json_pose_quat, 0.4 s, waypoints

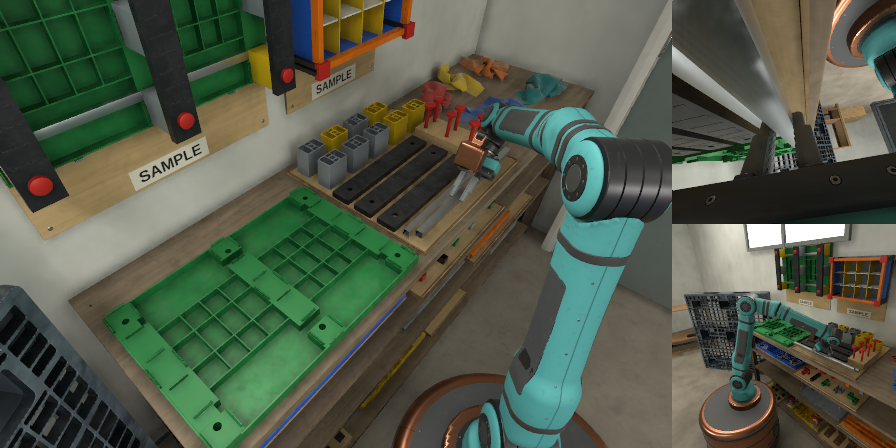R 505 -321 55, -8 72 -69, -99 -11 0, 20. Camera 88 510 788, 53 -48 -70, -67 -74 1
{"arm": {"position": [0.505, -0.321, 0.055], "rotation": [0.262, -0.684, 0.615, 0.293], "gripper": 0.020}}

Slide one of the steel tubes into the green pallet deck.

{"arm": {"position": [0.560, -0.173, 0.081], "rotation": [0.262, -0.681, 0.618, 0.292], "gripper": 0.009}}
